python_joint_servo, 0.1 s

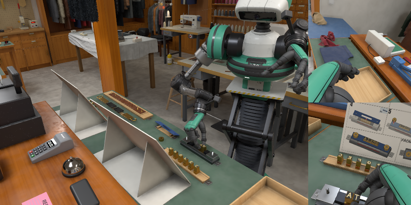R joints 22 38 -38 118 12 -70 84, 499 -111 884, 21 42 -89, 90 -43 1, 4, tips 15 33 125, 16 59 126, 7 45 63, -10 42 56, -22 41 51. L joints 87 53 -57 126 -136 96 -49, 528 148 1226, 62 -47 -63, -58 -81 4, 96, tips 15 12 123, 21 -106 124, 4 -106 125, -13 -107 122, -28 -104 102. Torso joints 292. Camera 1339 213 1499, -76 -50 -42, -53 85 -5
right.servo_j([0.388, 0.662, -0.669, 2.060, 0.202, -1.223, 1.475])
right.gripper.move(0.004)
right.move_thumb(0.015, 0.033, 0.125)
right.move_index(0.016, 0.059, 0.126)
right.move_middle(0.007, 0.045, 0.063)
right.move_ring(-0.010, 0.042, 0.056)
right.move_little(-0.022, 0.041, 0.051)
left.servo_j([1.512, 0.920, -1.003, 2.191, -2.367, 1.671, -0.854])
left.gripper.move(0.096)
left.move_thumb(0.015, 0.012, 0.123)
left.move_index(0.021, -0.106, 0.124)
left.move_middle(0.004, -0.106, 0.125)
left.move_ring(-0.013, -0.107, 0.122)
left.move_little(-0.028, -0.104, 0.102)
torso.move(0.292)

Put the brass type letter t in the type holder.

right.servo_j([0.388, 0.663, -0.667, 2.065, 0.203, -1.227, 1.474])
right.gripper.move(0.007)
right.move_thumb(0.015, 0.030, 0.125)
right.move_index(0.016, 0.061, 0.126)
right.move_ring(-0.010, 0.041, 0.056)
right.move_little(-0.021, 0.041, 0.051)
